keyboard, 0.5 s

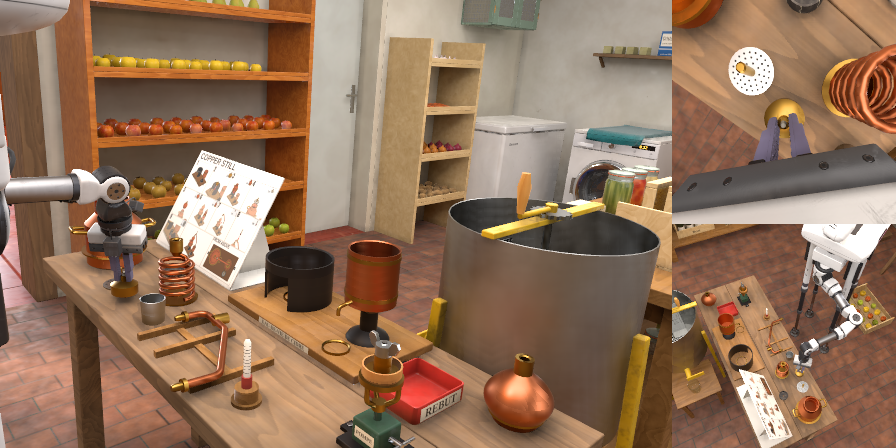R -446 506 1208, 0 97 22, 100 -1 2, 15. Base. Camera 567, 2 28 96, 100 -6 0

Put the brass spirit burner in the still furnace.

> d78 r58 s58 e6 x15
